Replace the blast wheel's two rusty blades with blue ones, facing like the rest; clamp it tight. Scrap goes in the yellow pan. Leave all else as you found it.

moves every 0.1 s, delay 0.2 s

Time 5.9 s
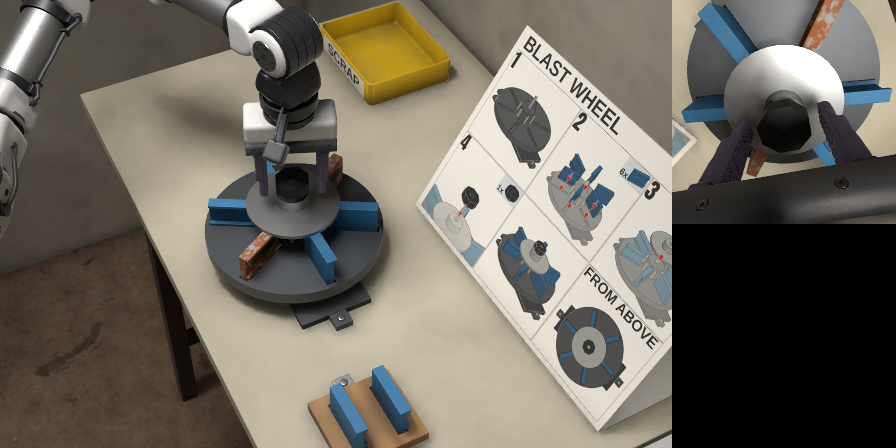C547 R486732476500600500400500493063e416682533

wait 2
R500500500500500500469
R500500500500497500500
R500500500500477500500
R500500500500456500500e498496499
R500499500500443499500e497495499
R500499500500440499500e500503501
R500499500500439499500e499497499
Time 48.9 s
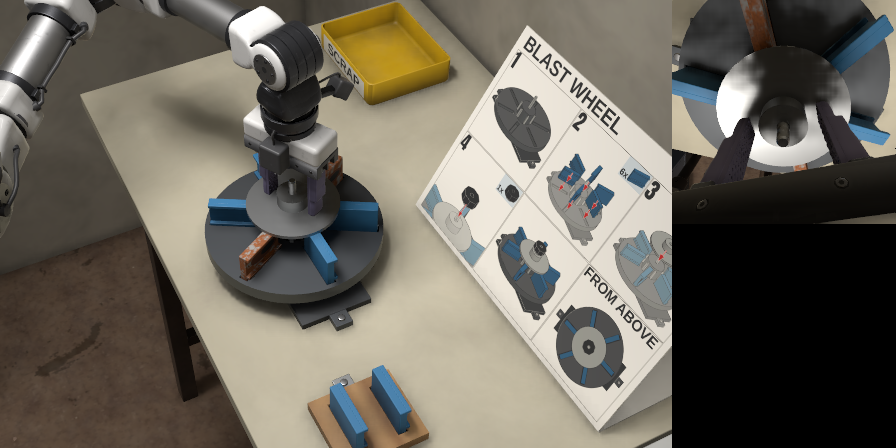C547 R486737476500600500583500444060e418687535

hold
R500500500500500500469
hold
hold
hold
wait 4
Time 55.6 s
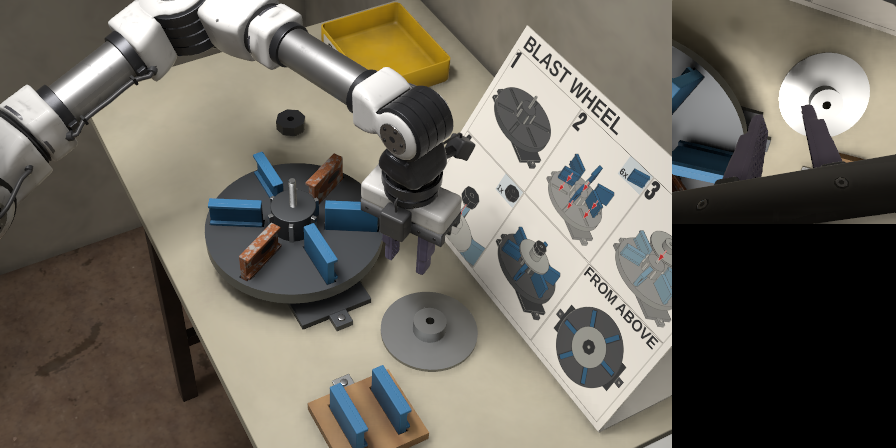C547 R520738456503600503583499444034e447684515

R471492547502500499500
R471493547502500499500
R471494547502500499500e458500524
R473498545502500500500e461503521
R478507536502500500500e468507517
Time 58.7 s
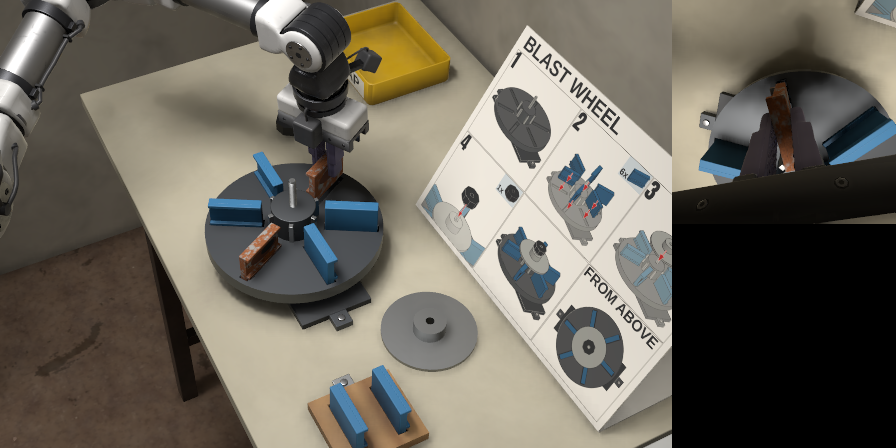C547 R497737494505600508583500444015e416684534

R501478505500501500500
R505483516500503500500
R509489529500506500500
R512496543500508500500
R515501551500510500500
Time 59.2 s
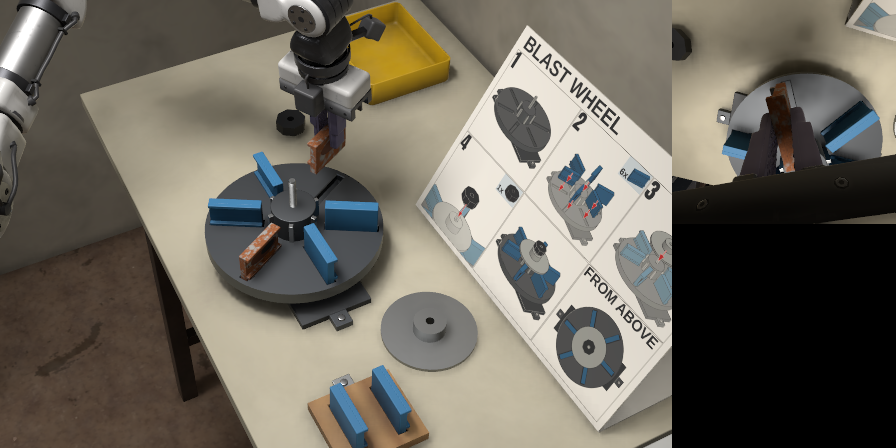C547 R499728498506600508581500442015e415681533

R516505555500510500500
R516507556500511499500
R516509556500511499500
R517510556500511499500
R517510555501511500500
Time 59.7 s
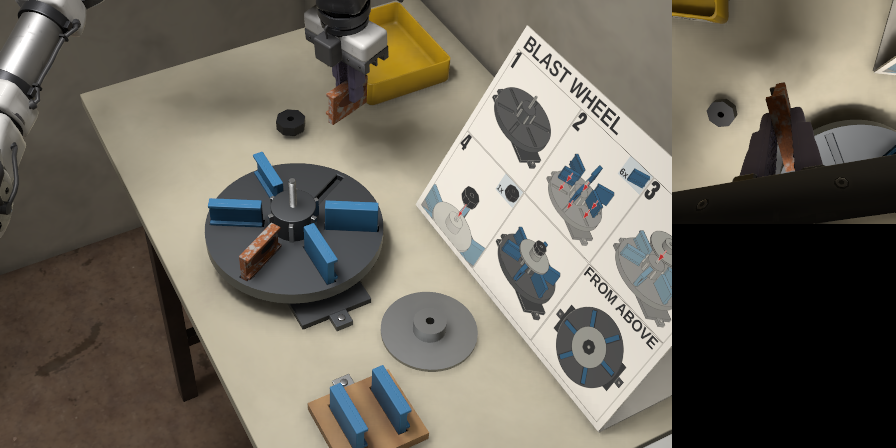C547 R507731527507600506569500427015e414688536

R517510555501511500500
R517509555500511499500
R516510555500511499500
R515510553501510499500
R515509547501509500500
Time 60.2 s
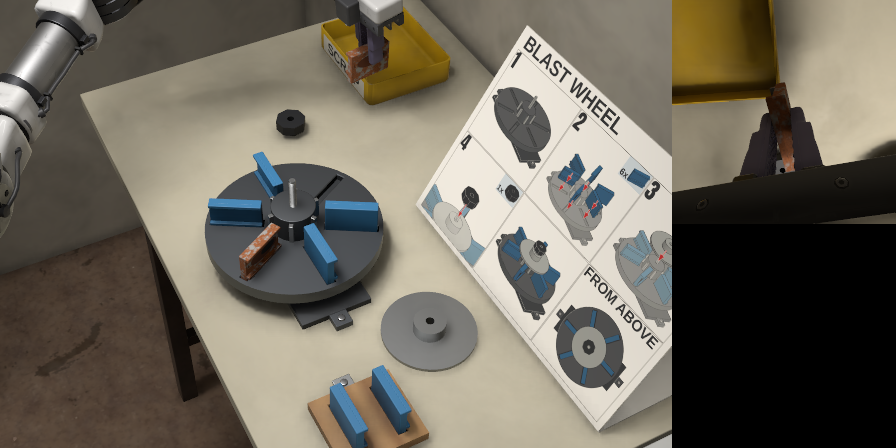C547 R515736554508600504554499416015e422693534

R512507535501507500500
R508505522501505500500
R504502511
hold
hold
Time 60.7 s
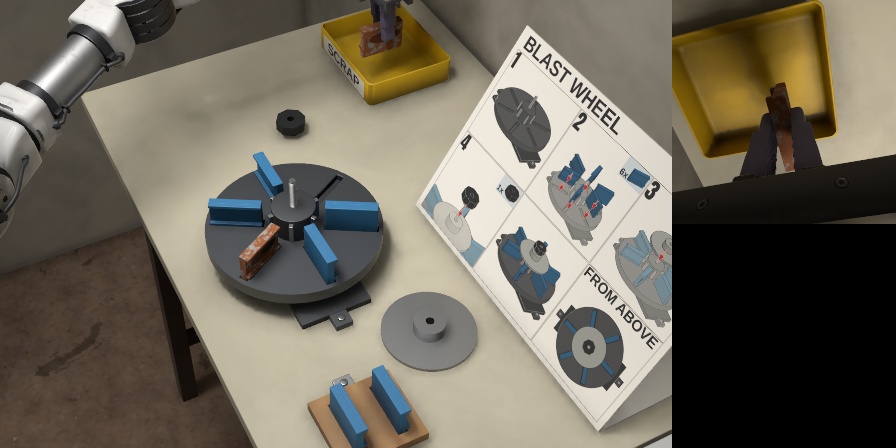C547 R520740570508600504544500410015e433696530

hold
R500502500
R500506500
R500515501
R500521502
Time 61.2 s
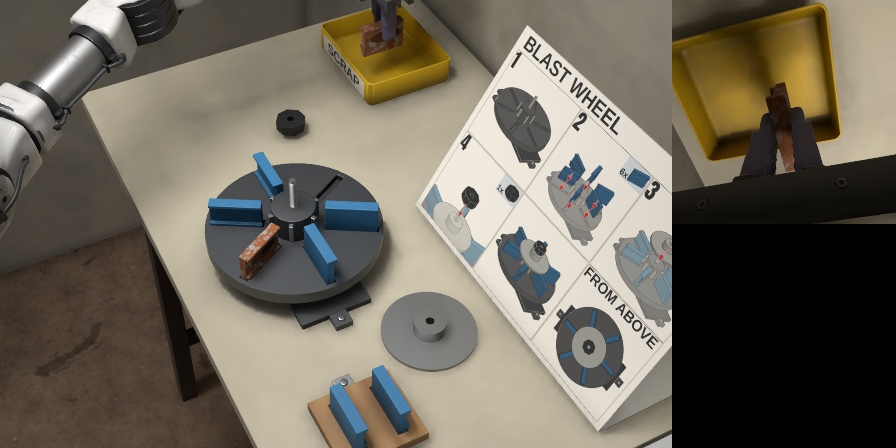C547 R520741570509600505544500410015e434697529

R500525501
R501523500
R500517500
R500512500
R499506500
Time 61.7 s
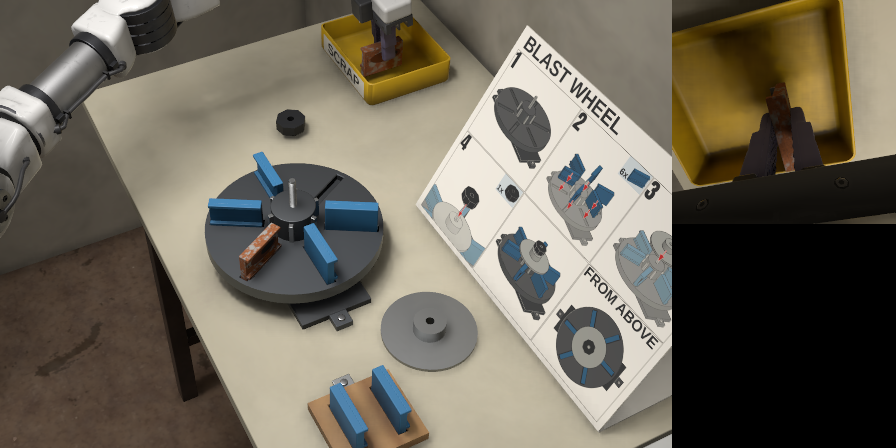C547 R520752571508600505544500410015e433701531

R500503500
R500502500
R500502500
hold
hold
R500500500
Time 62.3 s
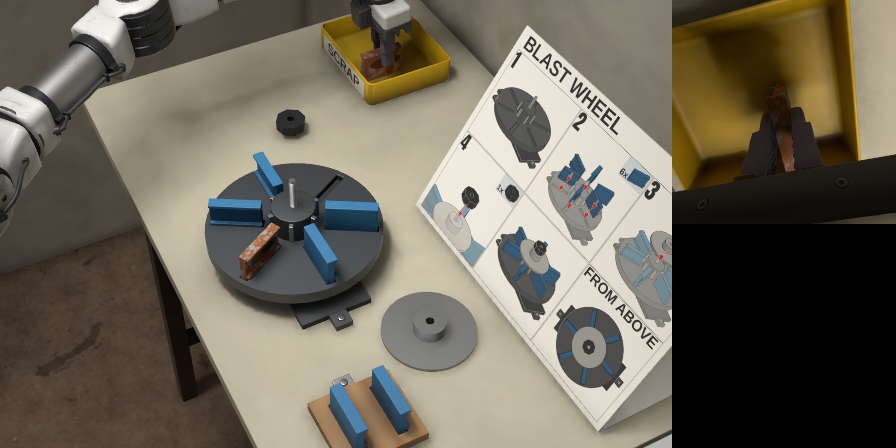C547 R520754571509600505544500410015e432703531

hold
hold
hold
R500499500
hold
hold
hold
R500500500500500500518
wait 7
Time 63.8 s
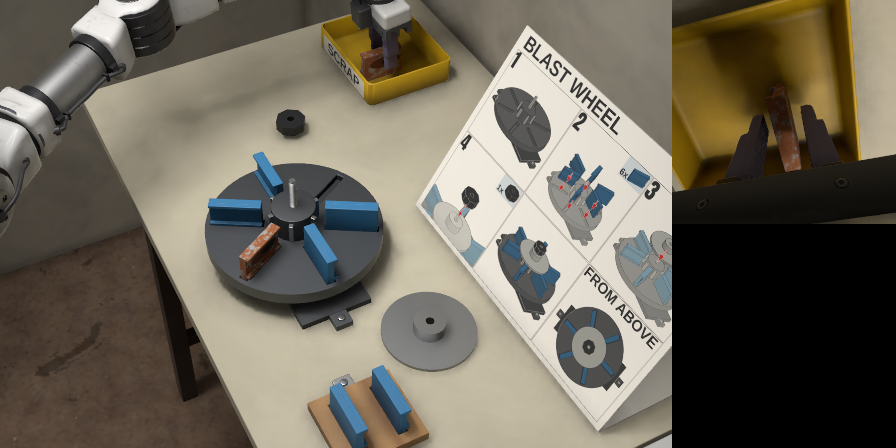C547 R520754571509600505544500410033e432703531

R500495500
R500489500
R499477498500499499500
R497468494
R493467484500498499500
R489473471500496500500
R483482458500494500500
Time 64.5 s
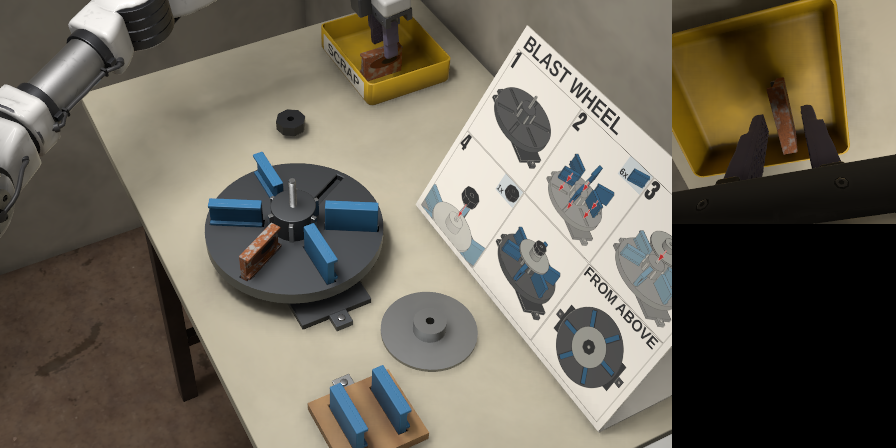C547 R520746570509599505545500411033e432699531

R480486450500494499500
R478489446500493499500
R478490444500493499500
R478490444500493500500
R478490444500493500500
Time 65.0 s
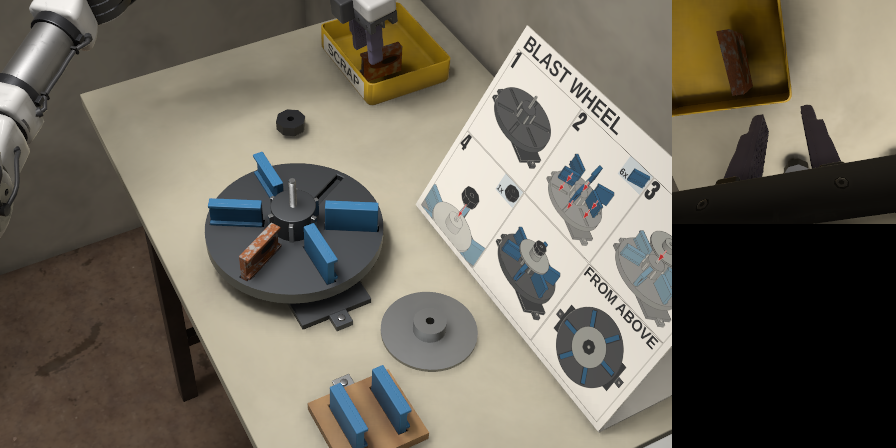C547 R511736550511599507553500415033e416692537

R478489445500493499500
R478490444501493499500
R478490445501493499500
R478490444500493500500e497489497
R478490445500492500500e499488496
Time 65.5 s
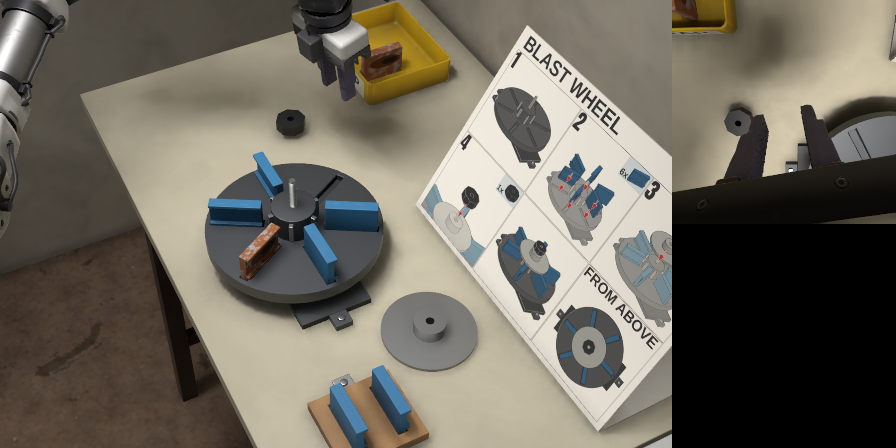C547 R500730522512599510563500422033e406685537

R479490444500492500500
R479491444500493499500
R478492444500493499500
R478496445501493499500e518496494
R479499445501493500500e525499493
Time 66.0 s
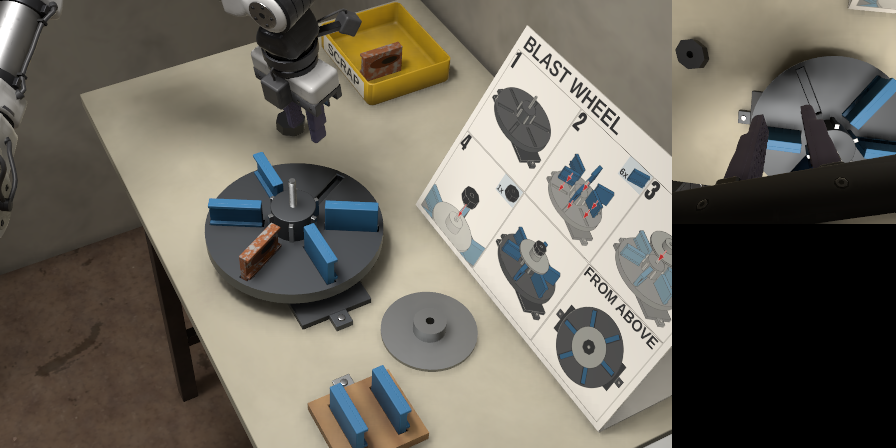C547 R488725492512598513573500432033e406676534

R480506446500493500500e527498491
R480513449500493499500e531503490
R483524456501494499500e533510492
R487534466500495500500
R492537480500497500500
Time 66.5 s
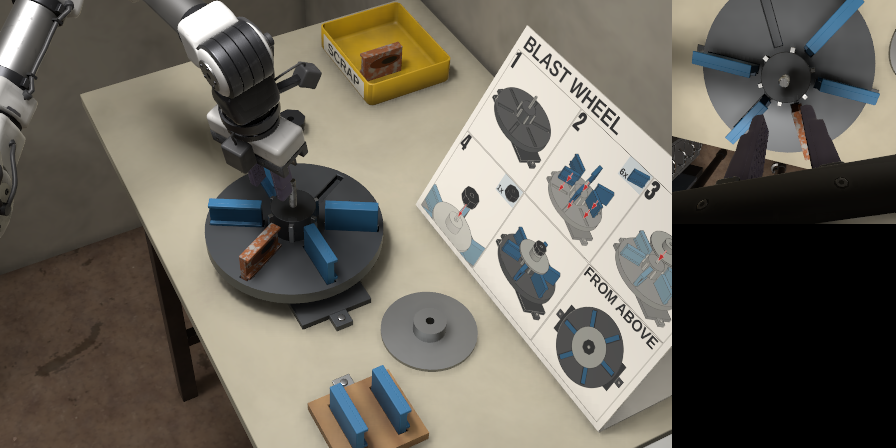C547 R479726468512598515580500440033e417675530

R496534490
R498525497
R500516499
R500507500
hold
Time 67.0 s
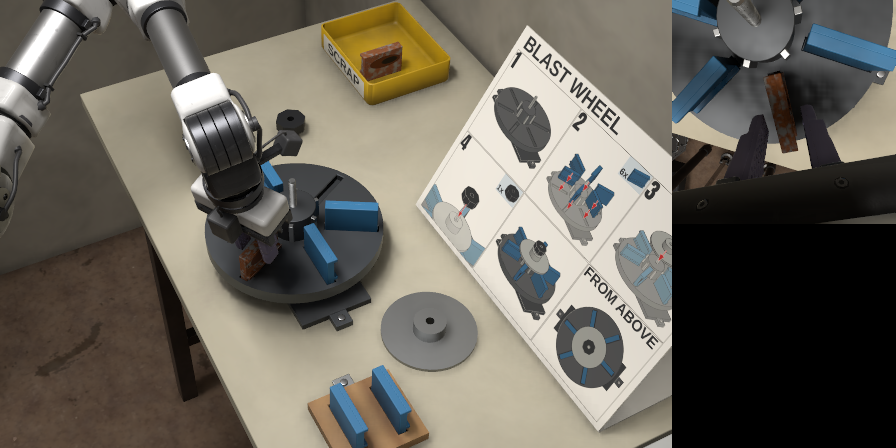C547 R475742458511598517583500444033e426680528

hold
hold
R500500500500500500468
hold
hold
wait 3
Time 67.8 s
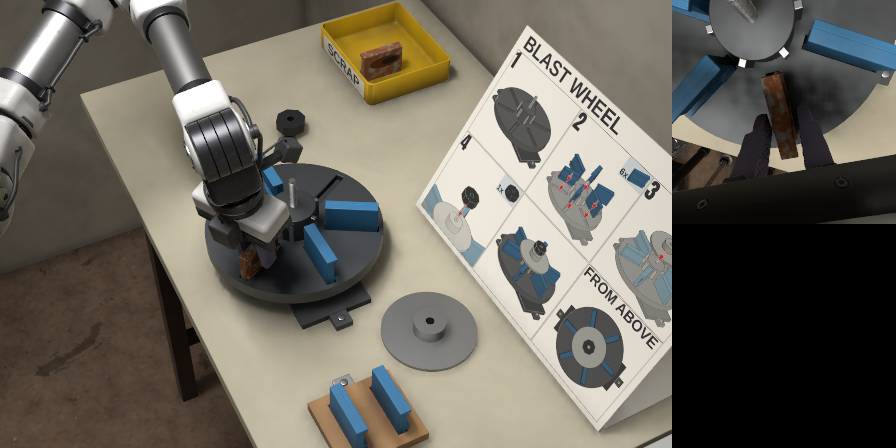C547 R475744458511598517583500444019e426680528

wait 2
R500497500
R500492500
R500485500
R500480500
R500476500
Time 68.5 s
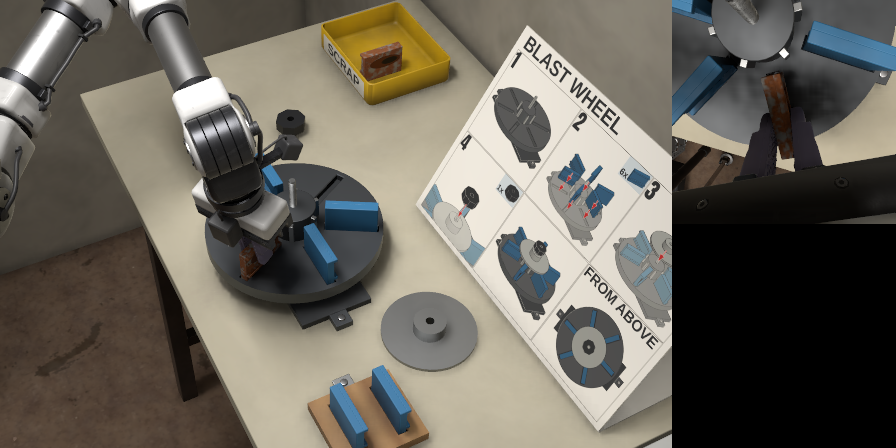C547 R475741458511598516583500444015e426679528

R500474500
R501473502
R501472506e494495501
R504469515500502500500
R508467525500504500500
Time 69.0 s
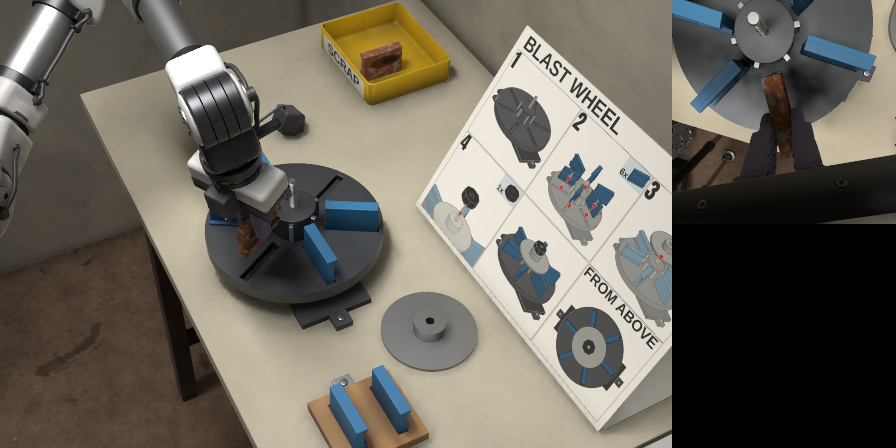C547 R475730458511598516583500444015e424675527

R512470538500506500500
R514477546500506500500
R516488553500506500500
R517497556500507500500
R517504558501507500500e476513511
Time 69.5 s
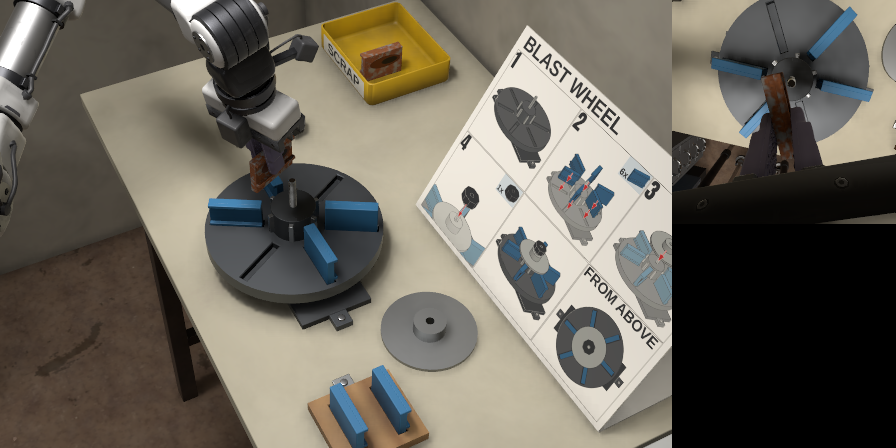C547 R481716478513598515577499437015e412678533

R517508558501507500500e475504507
R517510557501506500500
R517511557500507499500
R517512557500507499500
R517512557500507499500
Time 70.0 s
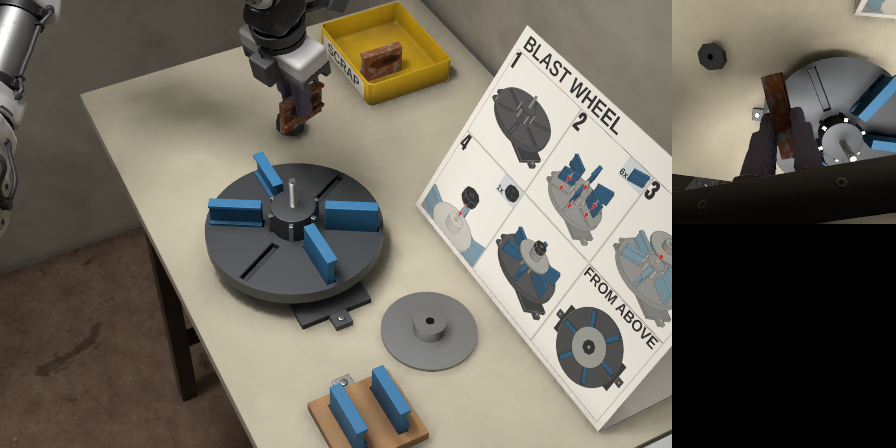C547 R489720504514598514570500429015e404683537

R518512556501507500500
R518512557501507500500
R518512557501506499500
R518512557500506499500
R518512556501507499500
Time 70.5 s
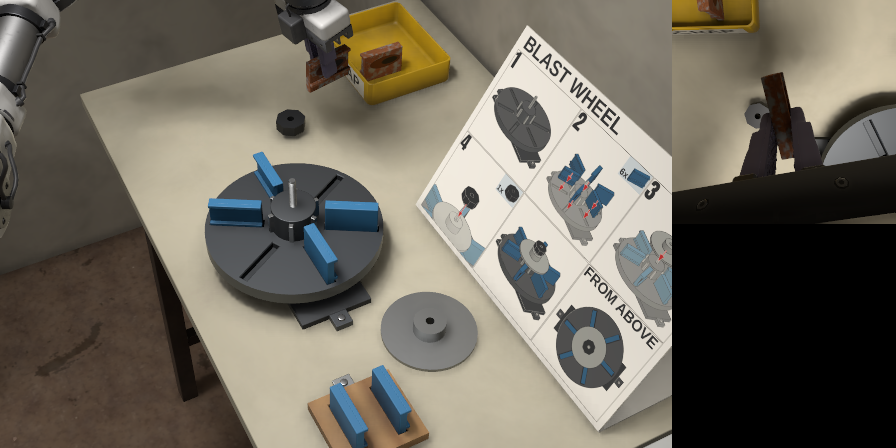C547 R498727536516598511560500420015e402692540

R519512556501507499500
R518512557501507499500
R518511556500507500500
R517512554501506500500
R516512548501505499500
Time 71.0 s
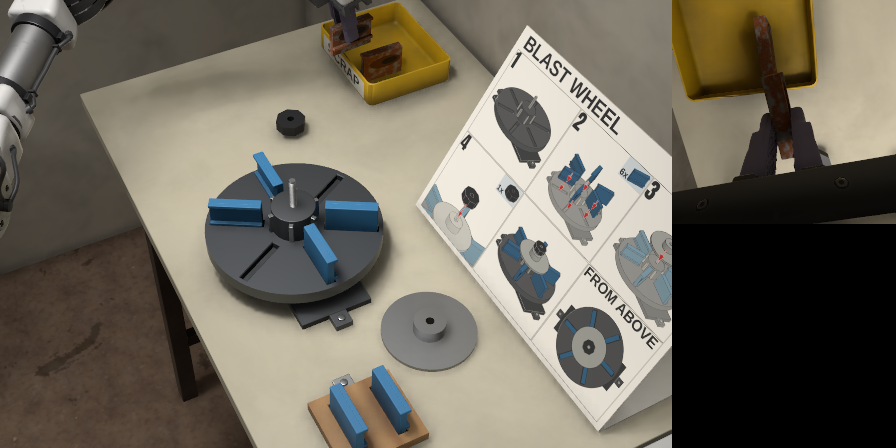C547 R506733564517598509550499414015e411697539

R513510535501504499500
R509507521501503499500
R505503509
hold
hold
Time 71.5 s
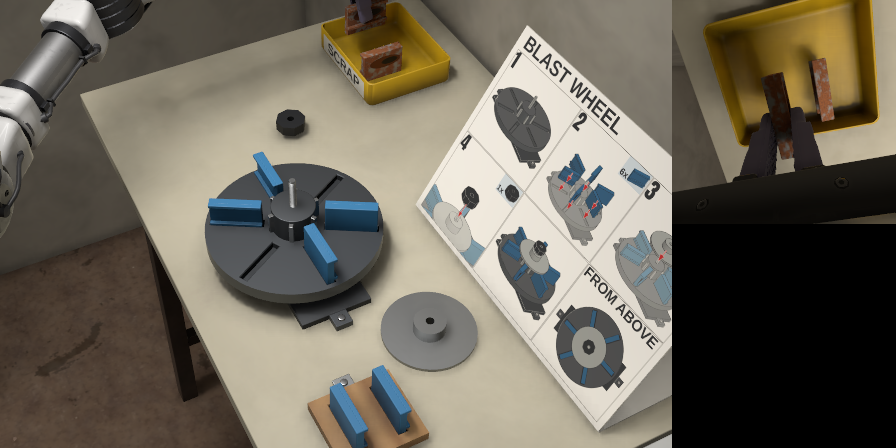C547 R511739580518598509545500411015e421699536

R501499499
hold
hold
R500503499
R500507499
R500516500
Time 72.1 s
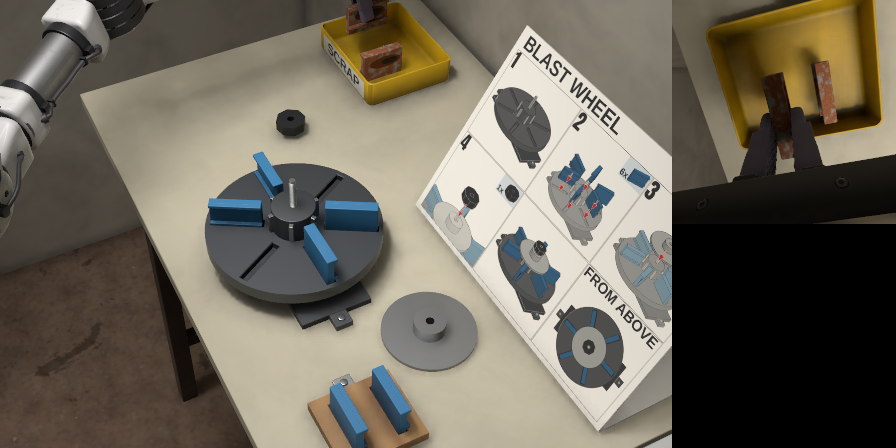C547 R512739580518598509545500411015e421699536

R500523500
R500527500
R500525500
R499519501
R500513500
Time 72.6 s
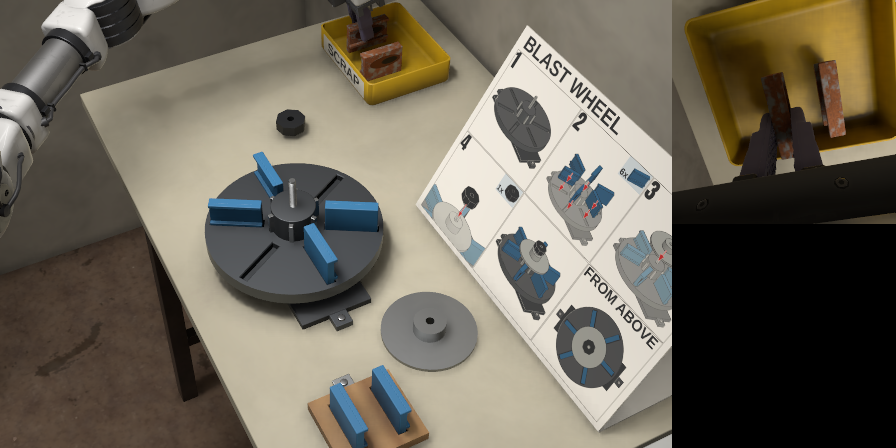C547 R512749580518598509545500411015e420703537

R500507500
R500503500
R500502500
hold
hold
R500500500
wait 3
R500499500
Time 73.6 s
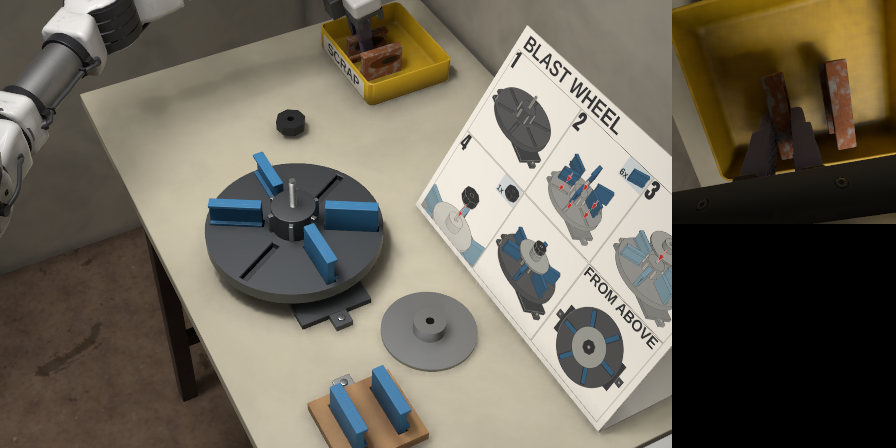C547 R512754580518598509545500411015e419707538

hold
hold
hold
R500500500500500500518
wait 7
R500495500
R500488500
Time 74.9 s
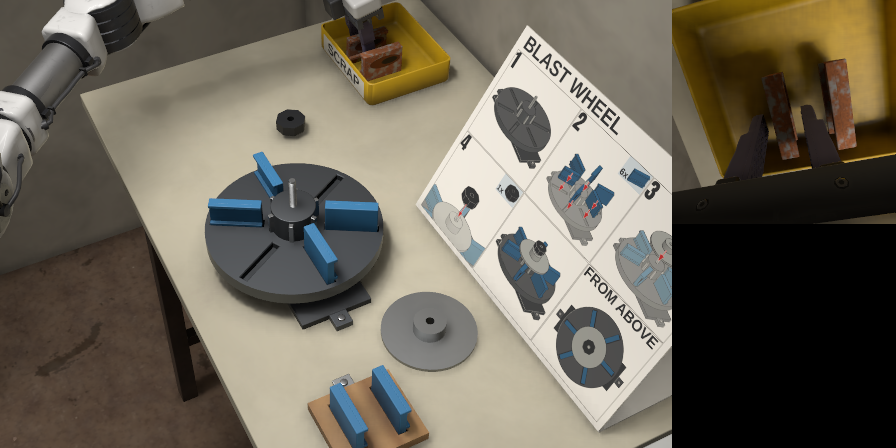C547 R512754580518598509545500411033e419707538

R500476498500501500500
R500469493500502500500
R500469481500505501500
R500477467500508501500
R502487452499512502500
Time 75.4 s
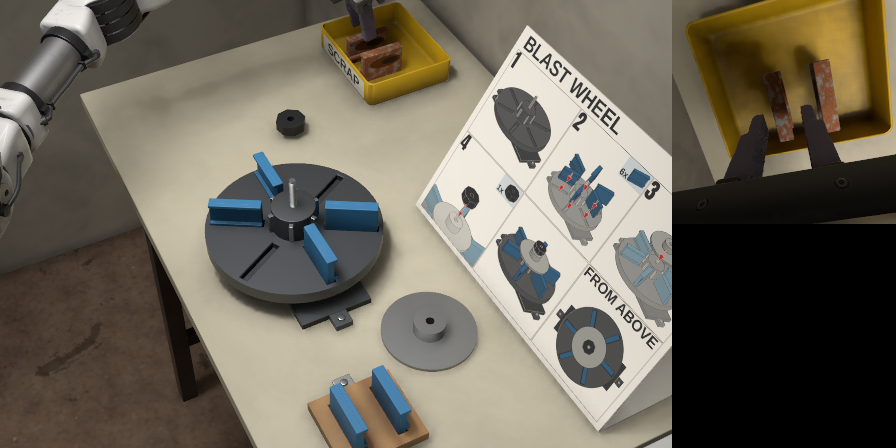C547 R512744578518598509543500410033e419702537

R502494443499515502500
R502497439499516502500
R501497438499516502500
R501497438499517503500
R502497438499517503500
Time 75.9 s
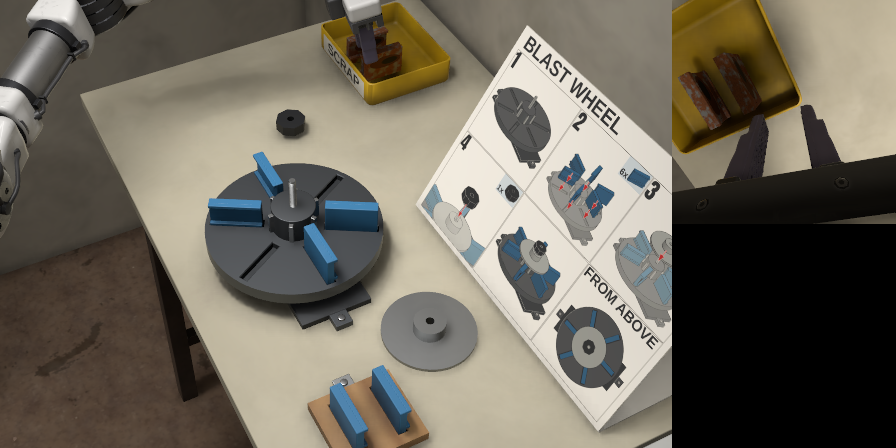C547 R513738553517598504522500402033e415699538

R502497438499517502500
R502497438499516502500
R502497438500516502500e514500495
R502497439500516503500e519500493
R502498439500516503500
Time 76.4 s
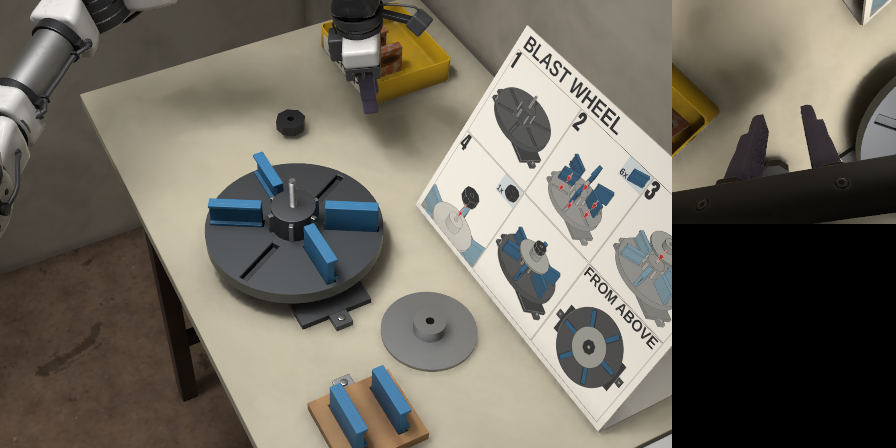C547 R513736522514599499493500400033e417698537

R501498439500516502500
R501498439500517502500
R501499439500517502500
R502500439500516502500
R502501439501516502500
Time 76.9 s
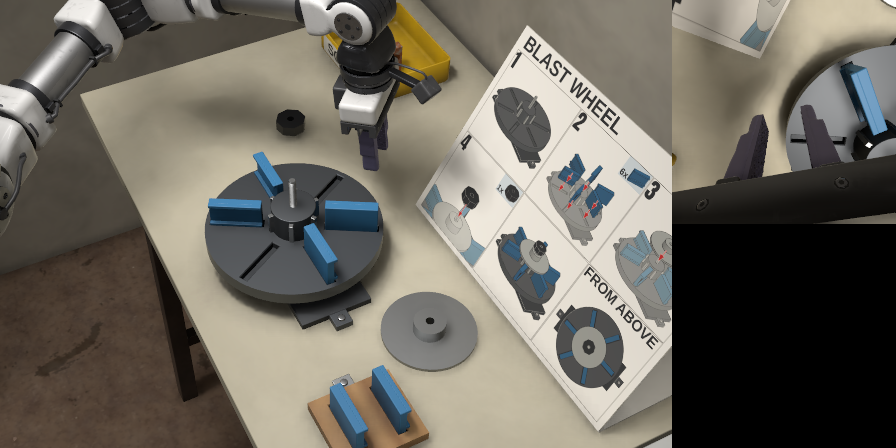C547 R514735488509600497463500407033e430696531

R502500440501516502500
R502500440501516502500
R502501440501516502500
R502503440501516502500
R502506440501516501500e533503468
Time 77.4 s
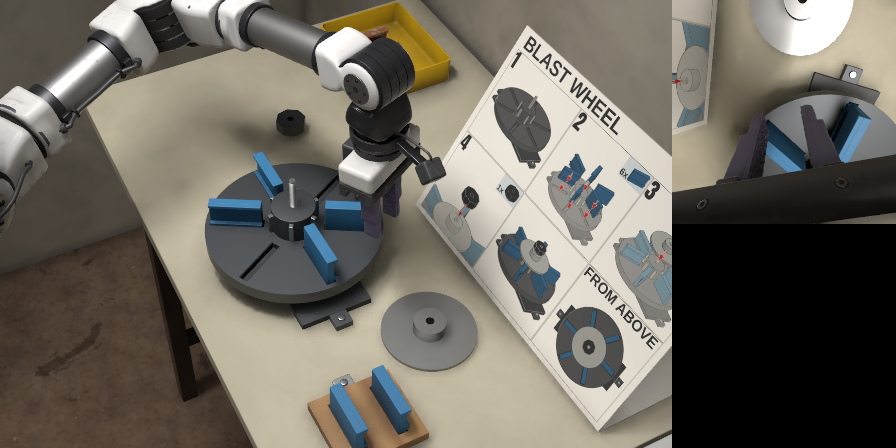C547 R515735461505600497441500419033e443694523

R502507440501516501500
R502509440501516501500
R502508441501516501500
R502509443501516501500
R502508447501515501500
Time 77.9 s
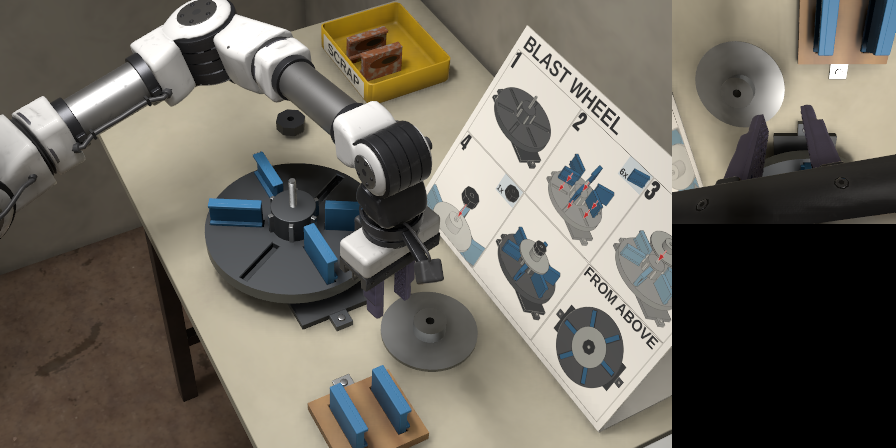C547 R516739428502600499419500441033e462694501

R501506460501511501500
R501504474500507500500
R500501488
R500501496
R500500500500500500500
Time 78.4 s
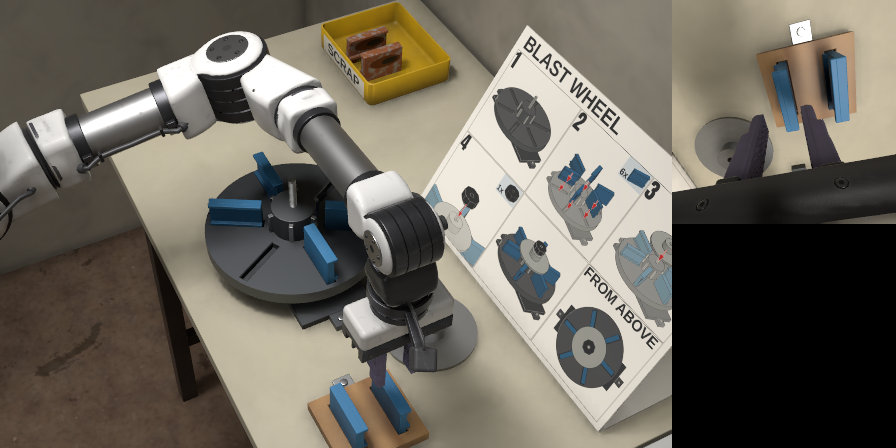C547 R516742410500600500410500456033e470695488

hold
hold
R500504500
R500509500
R499517500
R499521500
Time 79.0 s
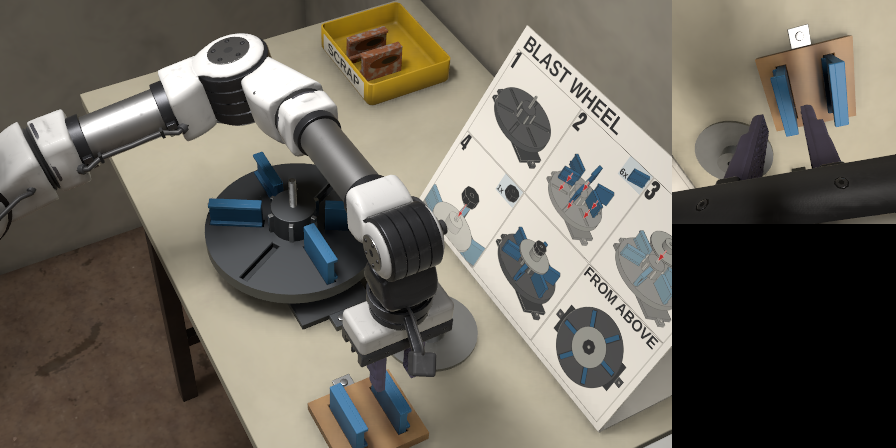C547 R516743409500600500410500456033e470695487

R499523500
R500520500
R500515500
R500508500
R500504500
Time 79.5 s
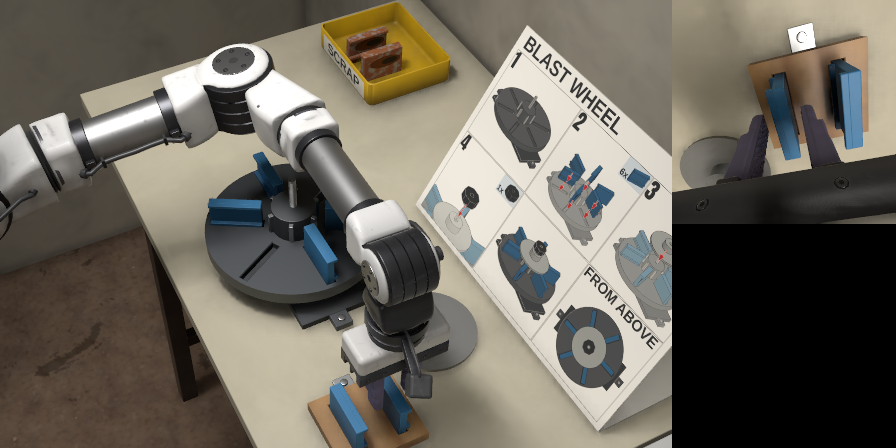C547 R516753410500600500410500456033e470700488

hold
hold
hold
R500499500500500500468
hold
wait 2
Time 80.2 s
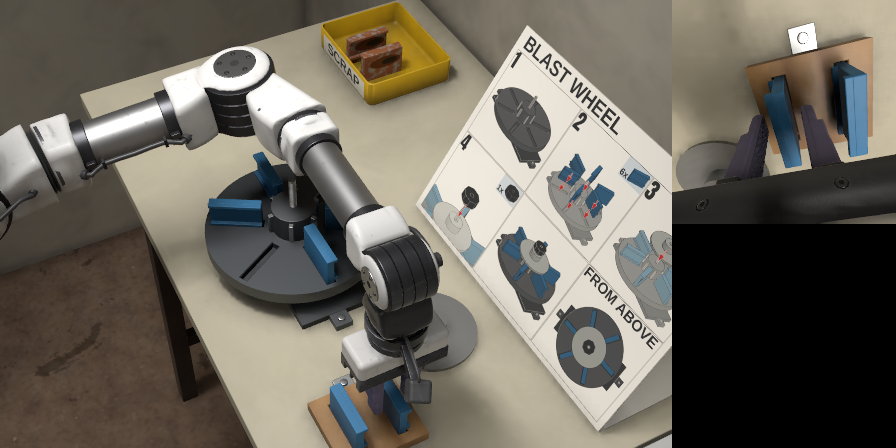C547 R516754410500600500410500456033e470701488

hold
hold
hold
hold
hold
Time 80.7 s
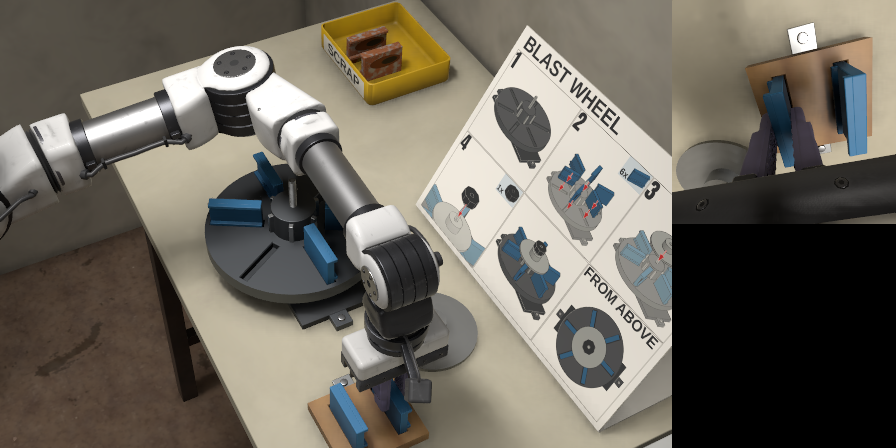C547 R516754409500600500410500456015e470701488

hold
R500497500
R500493500
R500486500
R500480500
R500476499
R499475499
R499475501
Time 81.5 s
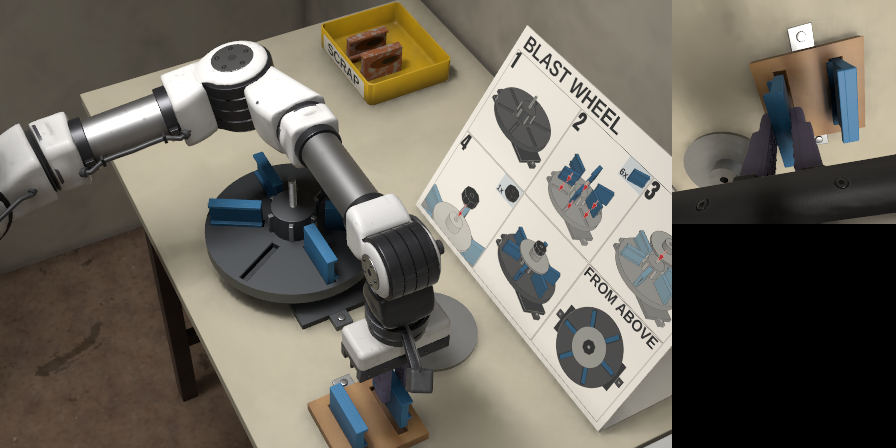C547 R516747409500600500410500456015e470697488

R497475504500502500500
R491477513500507500500e494494511
R482480522500514500500
R473483533500520500500e479489535
R467485541501525500500e470482542
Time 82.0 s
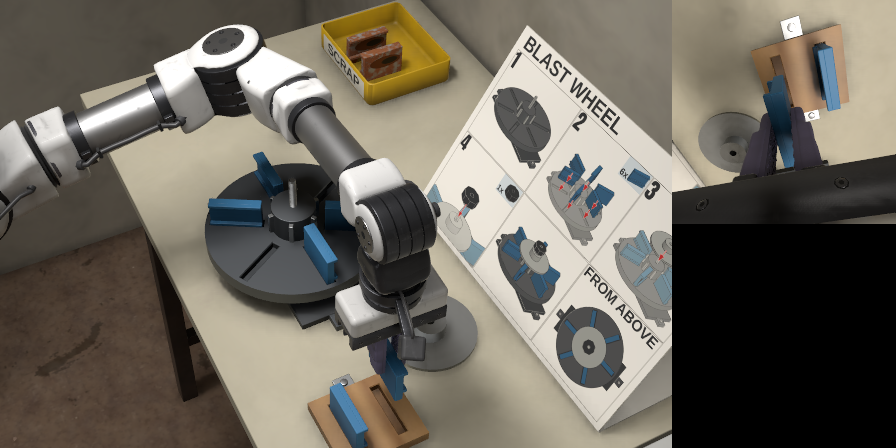C547 R512736414501600500406500465015e467693492

R463486545501527501500e467488544
R462487546501528501500e465496544
R463488546500528501500e459491543
R463489546500528501500e456492541
R462489546500528501500e452492538
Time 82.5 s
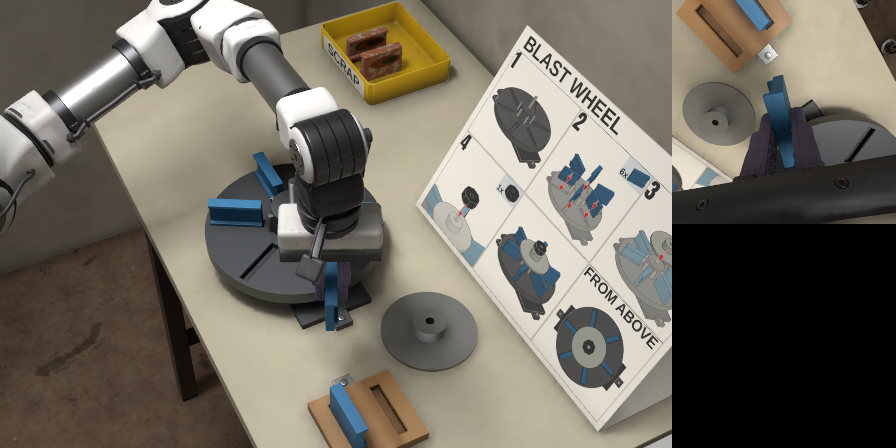C547 R495729436501600500400501510015e451688513

R463493546500527501500e451497535
R467501541501524501500e456504531
R473511533501520501500e461506525
R483525520500513501500e471503516
R492533511500507501500e483506510
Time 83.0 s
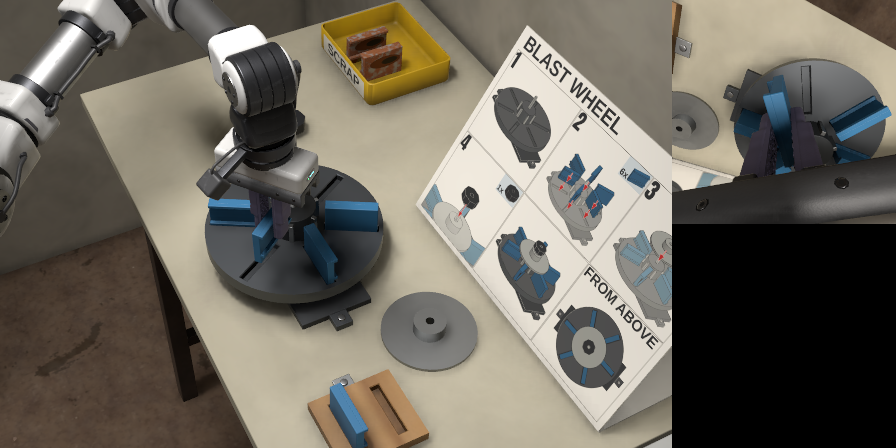C547 R479727455501600500412501548015e432687528

R497529504
R499519501
R499508500
hold
hold
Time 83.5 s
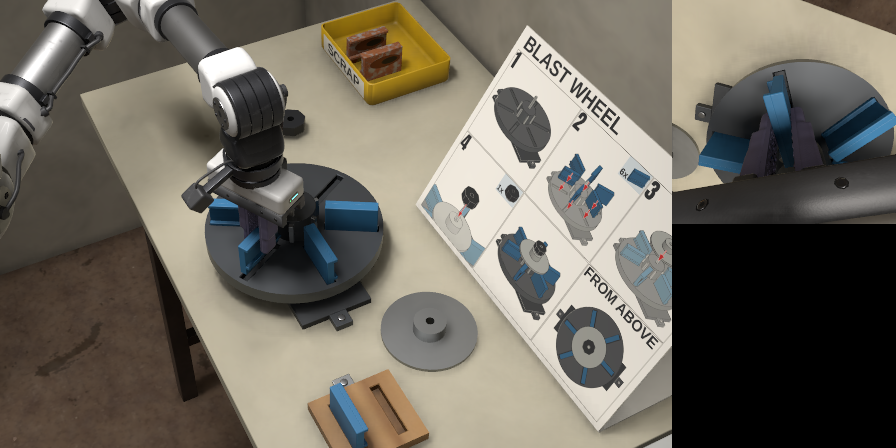C547 R476740459500600500417500556015e424691533

hold
R500500500
R500503500
R500505500
R500505500
R500505500
R500505500
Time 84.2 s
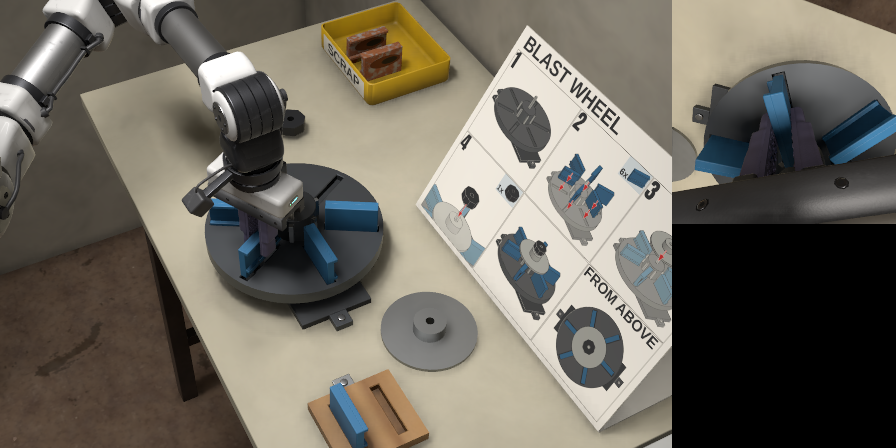C547 R476742459500600500417500556015e424692533

R500505500
R500505500
R500504500
hold
hold
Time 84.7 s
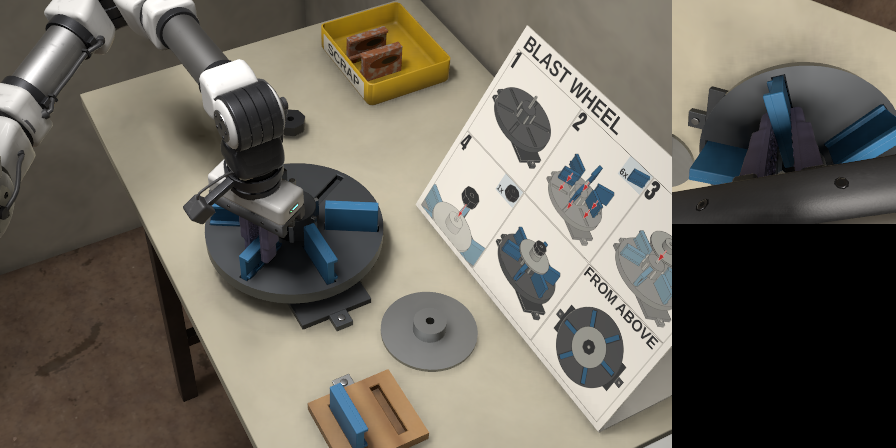C547 R476745459500600500417500556015e424693534

R500499500
hold
hold
hold
R500500500500500500520
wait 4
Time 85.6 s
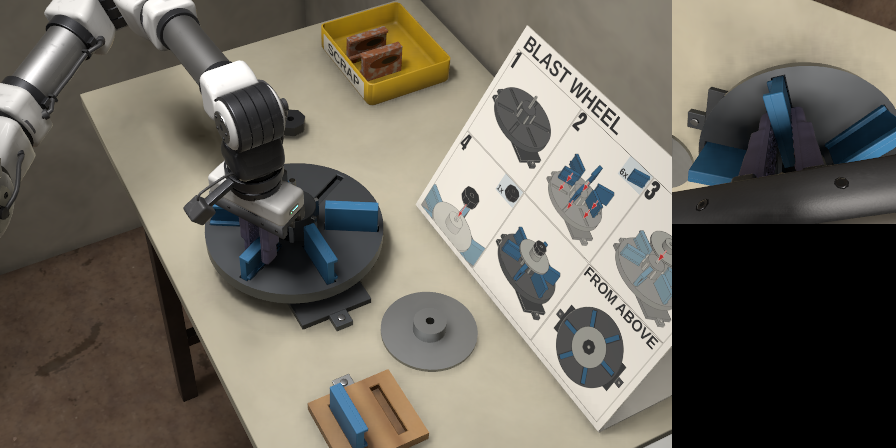C547 R476745459500600500417500556023e424693534

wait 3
R500495500
R500488499
R501477498500499500500
R503471495500497500500
R508474485500492500500
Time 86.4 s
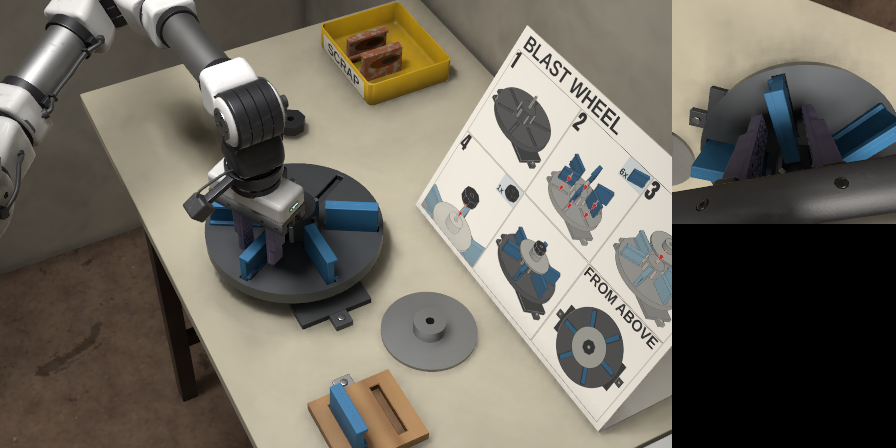C547 R476743459500600500417500556035e424692533

R513484472500486500500
R520496459500479500500
R524504452500474499500
R526508449500472499500e546493463
R526509448500471499500e547504462
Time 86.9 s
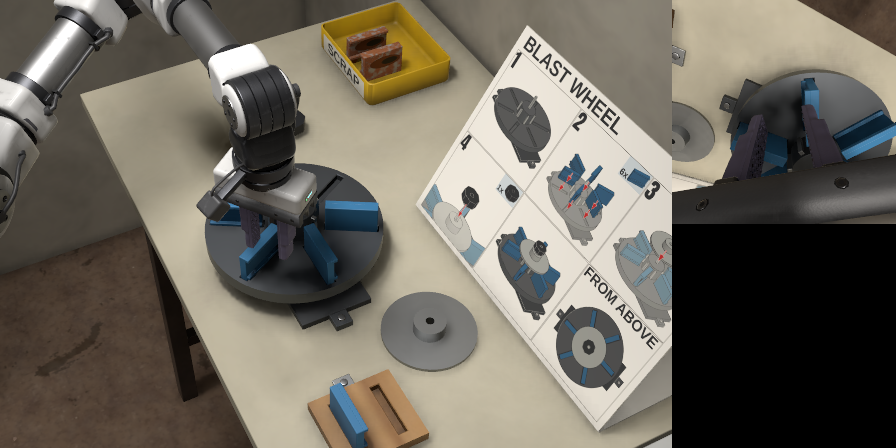C547 R481733449500600500408500540035e433683526

R526510447499471500500
R526510447499471499500
R526509447500472499500e536503454
R525511449500473499500e535513455
R521518457500477499500e529517461
